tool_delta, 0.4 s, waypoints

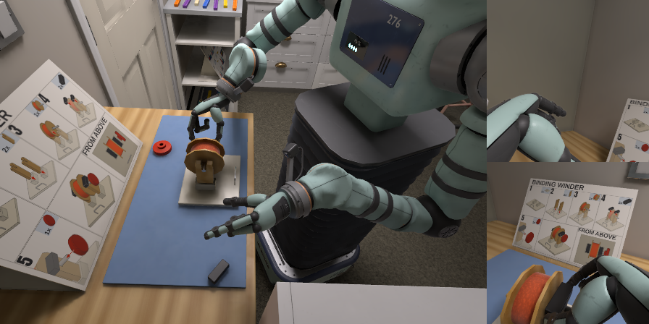R -73 431 446, 1 79 -61, -100 3 1, 27, tips 15 13 105, 12 67 105, 5 38 53. L -23 379 214, -94 34 7, 23 43 87, 61, tips 13 11 103, 13 -89 104, 5 -37 63. Base. Camera 548, 3 75 66, 100 -4 0

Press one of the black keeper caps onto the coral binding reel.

R499501500500500500512t498492500i500508500m500499505 L500500500t500500500i500500500m500500500 B500500500
